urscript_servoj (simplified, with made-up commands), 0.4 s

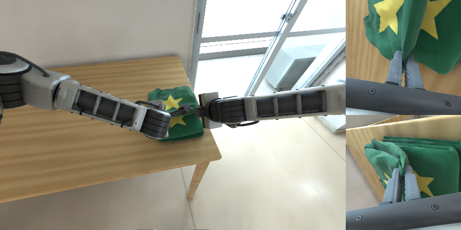R joints 83 40 -113 114 -155 53 0, 492 -96 97, 65 23 -72, -71 -15 -69, 7. L joints 82 20 -113 112 30 -83 28, 460 51 97, 69 6 -73, -71 -15 -69, 7. Torso joints 448. Base. Head 0 50. Camera 117 0 516, 64 0 -77, 0 -100 0
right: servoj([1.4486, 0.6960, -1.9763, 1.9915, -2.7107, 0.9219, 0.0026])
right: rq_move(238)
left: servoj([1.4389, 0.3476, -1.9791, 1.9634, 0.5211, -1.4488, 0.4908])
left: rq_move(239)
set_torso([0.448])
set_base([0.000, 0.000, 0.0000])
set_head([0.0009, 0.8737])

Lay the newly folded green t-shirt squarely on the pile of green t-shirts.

right: servoj([1.3529, 0.7082, -1.9928, 2.0026, -2.8209, 0.9330, 0.0528])
right: rq_move(243)
left: servoj([1.3701, 0.3116, -2.0370, 1.9543, 0.4527, -1.4570, 0.5695])
left: rq_move(245)
set_torso([0.447])
set_base([0.000, 0.000, -0.0003])
